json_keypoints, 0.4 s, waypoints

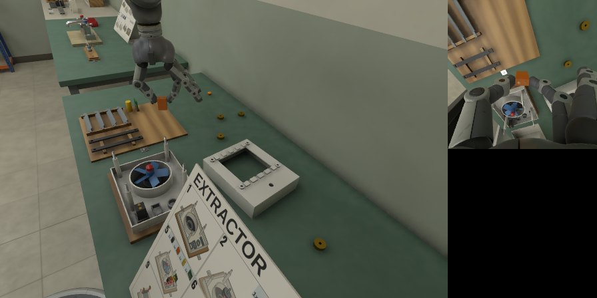R 599 253 159, 4 -2 -100, 88 -47 4, 24, tips 0 -25 176, 30 111 168, 0 23 178, -30 113 166. Base. Camera 344 -406 511, 48 62 -63, 81 -58 5
{"arm": {"points": [593.7, 255.0, 278.9, 579.0, 263.6, 158.0, 618.2, 242.7, 160.0], "thumb": [0.0, -25.2, 175.7], "index": [30.3, 111.4, 167.7], "middle": [0.0, 22.5, 178.2], "ring": [-30.3, 112.6, 166.4]}, "base": [0.0, 0.0, 0.000]}

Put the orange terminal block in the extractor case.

{"arm": {"points": [544.6, 172.7, 285.1, 537.8, 180.1, 164.6, 556.8, 157.4, 165.8], "thumb": [0.0, -21.9, 174.5], "index": [30.3, 109.9, 167.4], "middle": [0.0, 18.2, 177.1], "ring": [-30.3, 111.1, 167.1]}}
